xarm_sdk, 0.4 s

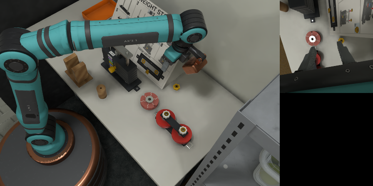R 411 -516 203, -1 23 -97, 95 -29 -8, 53. Camera -195 -677 1001, 47 22 -85, 43 -91 0
arm.set_servo_cartesian([410.6, -516.3, 203.1, -175.2, -12.7, 72.1])
arm.set_gripper_position(406)

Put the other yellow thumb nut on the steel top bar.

arm.set_servo_cartesian([436.8, -570.6, 132.3, -177.6, -19.2, 86.1])
